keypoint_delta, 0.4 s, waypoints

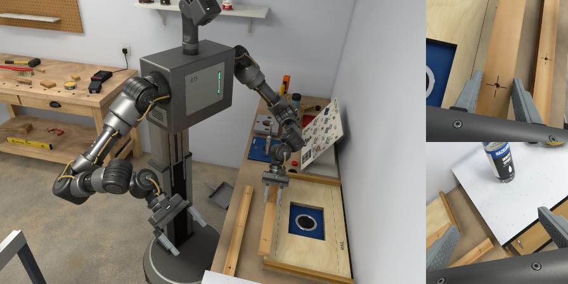R -52 758 608, 68 57 -46, -63 13 -77, 110. L 272 951 953, -15 82 -55, -97 0 25, 40. Base. Camera 1064, 1 56 83, 100 -2 0

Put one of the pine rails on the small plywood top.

R499500500 L523526521513499496494499502 B500500500
